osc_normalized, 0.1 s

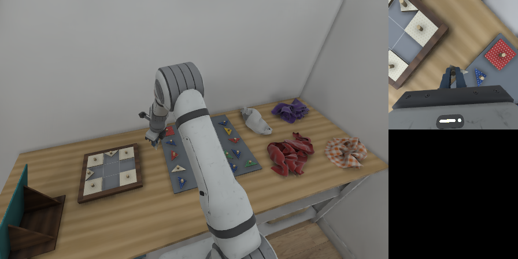R 678 133 881, 19 19 -96, 74 -68 1, 11. Base. Camera 3 126 1577, 70 -21 -68, -29 -96 0

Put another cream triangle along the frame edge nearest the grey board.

[-0.055, 0.132, -0.007, 0.004, -0.003, 0.097, 1.00, 0.000, 0.000, 0.000]
